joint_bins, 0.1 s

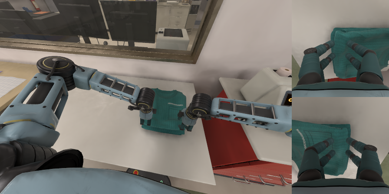R joints 92 42 -109 119 -106 71 74, 416 -120 144, 15 2 -99, -98 -11 -15, 28, tips 18 -23 131, 19 21 131, -19 22 131, -19 -22 131. L joints 94 34 -111 120 -106 73 95, 393 85 143, 15 1 -99, 98 11 15, 28, tips 19 22 131, 19 -21 131, -19 -21 131, -19 22 131. Torso joints 714. Base. Head 15 50. Camera 128 20 660, 62 17 -77, 26 -97 0

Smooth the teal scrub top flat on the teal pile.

128 128 128 128 128 128 128 68 128 128 128 128 128 128 128 128 128 128 128 128 128 128 128 128 128 128 128 68 128 128 128 128 128 128 128 128 128 128 128 128 128 128 128 128 128 128
